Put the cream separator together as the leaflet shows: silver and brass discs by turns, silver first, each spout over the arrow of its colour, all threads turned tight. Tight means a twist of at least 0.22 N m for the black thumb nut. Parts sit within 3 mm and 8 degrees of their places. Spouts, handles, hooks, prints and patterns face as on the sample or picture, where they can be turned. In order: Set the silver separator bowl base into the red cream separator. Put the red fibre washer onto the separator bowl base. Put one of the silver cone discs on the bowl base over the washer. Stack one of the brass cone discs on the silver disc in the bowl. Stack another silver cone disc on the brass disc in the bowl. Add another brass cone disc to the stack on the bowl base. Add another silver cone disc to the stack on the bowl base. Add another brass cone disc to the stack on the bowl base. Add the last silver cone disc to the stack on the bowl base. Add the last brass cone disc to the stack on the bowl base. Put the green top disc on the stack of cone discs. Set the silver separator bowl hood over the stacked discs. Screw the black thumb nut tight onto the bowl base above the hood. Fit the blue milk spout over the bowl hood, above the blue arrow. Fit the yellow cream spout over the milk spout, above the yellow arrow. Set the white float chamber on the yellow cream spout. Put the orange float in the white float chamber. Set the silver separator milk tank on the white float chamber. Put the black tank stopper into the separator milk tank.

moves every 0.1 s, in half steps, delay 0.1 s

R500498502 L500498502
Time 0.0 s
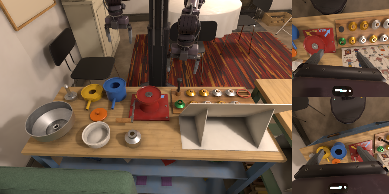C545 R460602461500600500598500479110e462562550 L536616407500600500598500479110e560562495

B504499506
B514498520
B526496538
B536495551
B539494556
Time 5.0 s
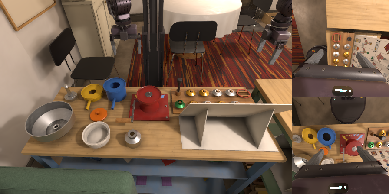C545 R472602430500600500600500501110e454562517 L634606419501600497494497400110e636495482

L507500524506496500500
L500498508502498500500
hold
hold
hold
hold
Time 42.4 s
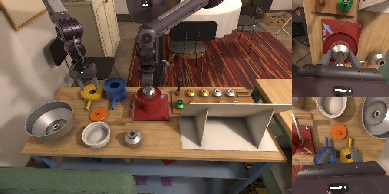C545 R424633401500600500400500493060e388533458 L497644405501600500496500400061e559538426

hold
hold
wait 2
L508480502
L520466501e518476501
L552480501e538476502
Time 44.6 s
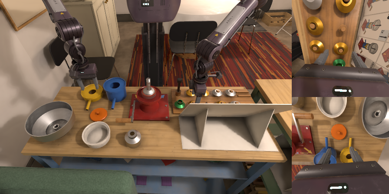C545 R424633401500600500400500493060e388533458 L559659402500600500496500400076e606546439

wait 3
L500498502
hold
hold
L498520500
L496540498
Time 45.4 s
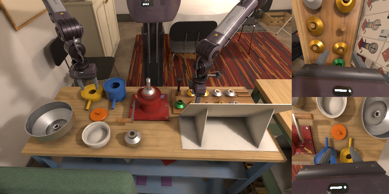C545 R424633401500600500400500493060e388533458 L558659402500600500496500400076e606545439

L500546500500500502500
L500540500
L502524502
hold
hold
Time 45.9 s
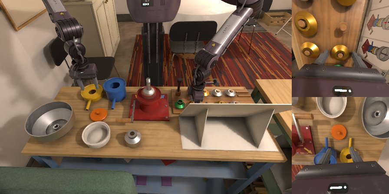C545 R424633401500600500400500493060e388533458 L558669402500600500496500400076e603552438

L500498502498500500478
hold
hold
hold
hold
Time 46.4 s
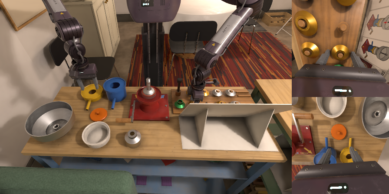C545 R424633401500600500400500493060e388533458 L558669402500600499496499400062e603552438

hold
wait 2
L502472502
L498444502
L484418501e504456498
L464406504
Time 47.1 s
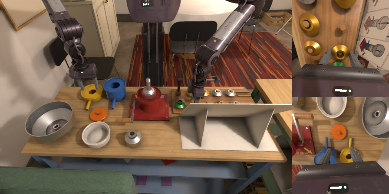C545 R424633401500600500400500493060e388533458 L558663402499600499496499400057e605549439

L436410505
L412426507
L404432507502500498500
L404432507e434472467
L402432507e429466470
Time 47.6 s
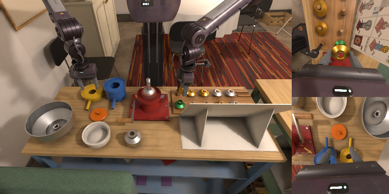C545 R424633401500600500400500493060e388533458 L539641403500600500496500400057e598539434

L401434509e419454474
L404436507e415452480
L404440507e413448488
L410458507e412466492
L420476506e422486494
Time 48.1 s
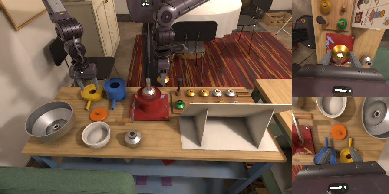C545 R424633401500600500400500493060e388533458 L512623405500600500496500400057e576527428

L440490505
L462496504
L484498503
hold
hold
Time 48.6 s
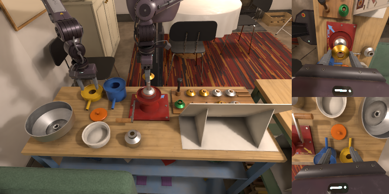C545 R424633401500600500400500493060e388533458 L497620405500600500496500400057e563525427

hold
hold
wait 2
L504500502
hold
hold
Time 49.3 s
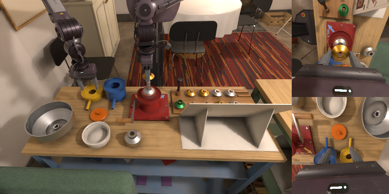C545 R424633401500600500400500493060e388533458 L497620405500600500496500400057e563525427

hold
L502516504
L500532504
L500534504
L500532502
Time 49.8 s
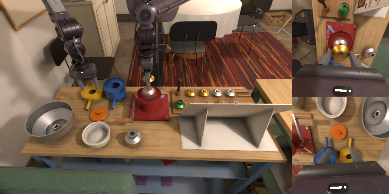C545 R424633401500600500400500493060e388533458 L497625406500600500496500400057e562527427

L502540502
L502550502
L502552504
L504550502
L502536502
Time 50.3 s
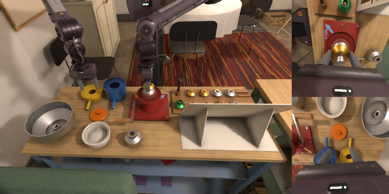C545 R424633401500600500400500493060e388533458 L497638406500600500496500400057e560535426

L502522502498500502519
hold
L502502502500500500500
hold
hold
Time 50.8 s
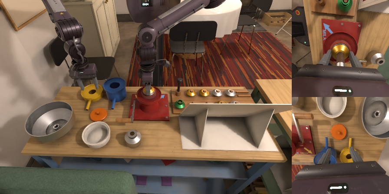C545 R424633401500600500400500493060e388533458 L497642405500600500496500400066e560538426

hold
hold
hold
L508478504e506484500
L522462507e522472501
L556472511e552474503
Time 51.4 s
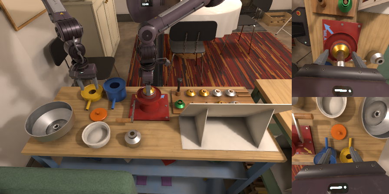C545 R424633401500600500400500493060e388533458 L498639406500600500496500400076e560537426

L589490519
L611498522
L619500524
L621502526e603486531
L619502526e596486539
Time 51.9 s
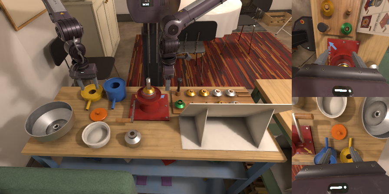C545 R424633401500600500400500493060e388533458 L524637411500600499496499400076e583532429

L617504524e596490547
L617510524e597510555
L615524524e593530561
L615538524e585544566
L611544524e575546570
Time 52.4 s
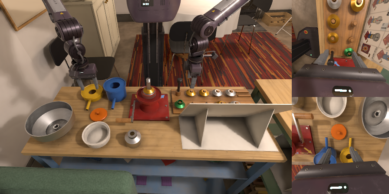C545 R424633401500600500400500493060e388533458 L556641417500600499496499400076e611533443

L611544524e568544576
L609544522500500500500e558536579
L607544521e544530574
L597542521
L583534518
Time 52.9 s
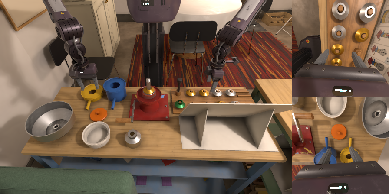C545 R424633401500600500400500493060e388533458 L586654423499600500496500400076e629544465

L560524511
L536514508
L518506505
hold
hold
